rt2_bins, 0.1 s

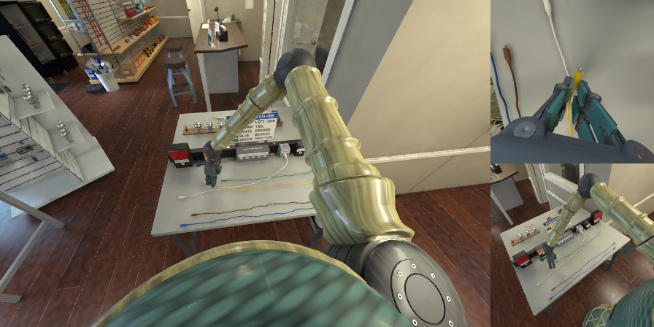R 717 -101 65, -6 21 -97, 74 -65 -19, 11. Base. Camera 123 -35 841, 61 -29 -74, -43 -90 0

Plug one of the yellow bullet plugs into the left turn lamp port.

0 135 137 128 137 132 113 255 128 128 128
